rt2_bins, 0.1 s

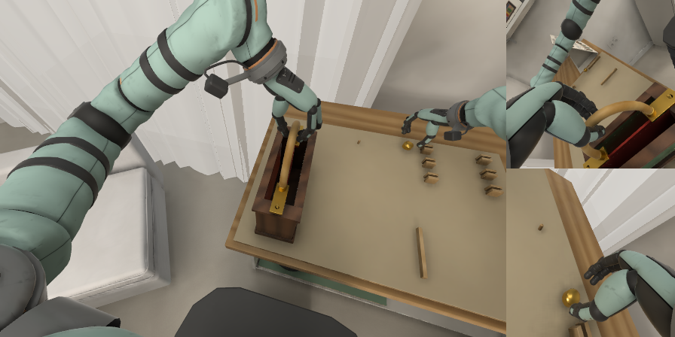R 681 -266 53, 0 0 -100, 83 56 0, 40, tips 13 13 105, 20 65 105, 5 66 105. L 428 44 246, 0 -1 -100, 0 100 -1, 12, tips 12 -27 104, 19 -52 104, 5 -52 104. Base. Head 16 47. Camera 145 22 539, 54 19 -82, 28 -96 -4

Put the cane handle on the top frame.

0 128 128 128 128 128 128 128 128 128 128 128 128 128 128 128 128 128 128 128 128 128 128 190 128 128 128 128 128 128 128 128 128 128 128 128 128 128
